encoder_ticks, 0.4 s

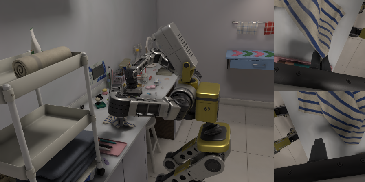R joints 116 18 -104 104 113 -79 -9, 380 -21 854, 0 0 -100, 100 -2 0, 0. L joints 115 47 -110 117 104 -81 -25, 383 172 827, 0 0 -100, -100 2 0, 2. Torso joints 236. Base. Camera -159 1219 1492, 35 -86 -37, -93 -36 -6
3362,2257,859,3227,3329,1146,1944,0,3352,2581,800,3381,3237,1123,1767,2,236,0,0,2048

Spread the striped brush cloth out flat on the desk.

3362,2231,858,3220,3332,1155,2005,13,3345,2589,794,3378,3227,1127,1756,0,236,0,0,2048
